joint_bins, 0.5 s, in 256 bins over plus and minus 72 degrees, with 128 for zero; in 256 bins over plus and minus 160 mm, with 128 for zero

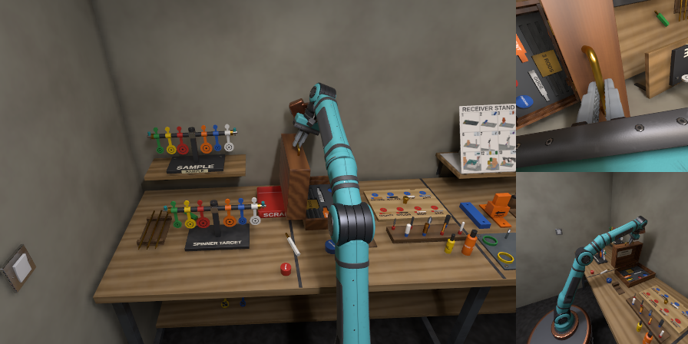R joints 30 21 51 26 107 7, 765 -298 329, 20 37 -91, 44 79 42, 10. Base. Camera -215 453 939, 74 -42 -52, -51 -86 -4

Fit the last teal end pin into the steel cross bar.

121 128 127 122 127 132 0 128 128 128
